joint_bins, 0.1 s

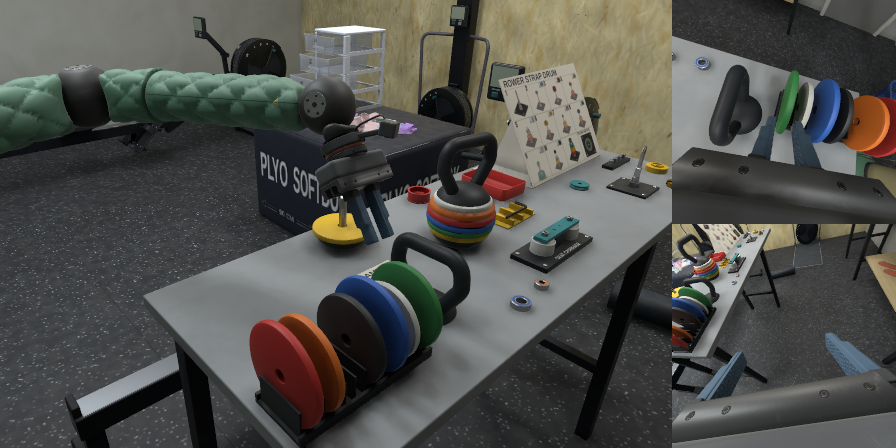R joints -21 50 67 121 -93 85 -15, 468 -739 213, 81 20 -56, 23 -97 -1, 110. L joints 93 21 -87 90 -72 61 -22, 802 -182 167, -3 -59 -81, -100 -2 5, 24. Torso joints 527. Camera 301 -636 525, 60 66 -45, 74 -67 1

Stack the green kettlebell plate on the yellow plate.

128 128 128 128 128 128 128 255 128 127 128 128 128 128 126 56 128
